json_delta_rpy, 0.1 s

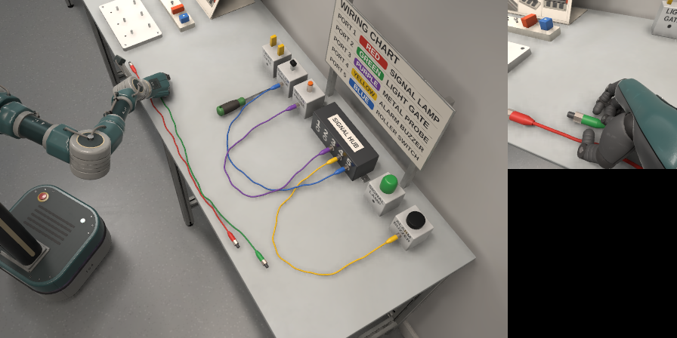R 501 -334 -3, 26 47 -85, 88 -48 0, 14, tips 18 26 106, 17 66 107, 6 43 74, -10 40 66, -22 39 59. Base. Camera -288 -1189 1300, 45 26 -86, 51 -86 0

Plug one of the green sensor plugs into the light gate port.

{"arm": {"grip": 0.14}}
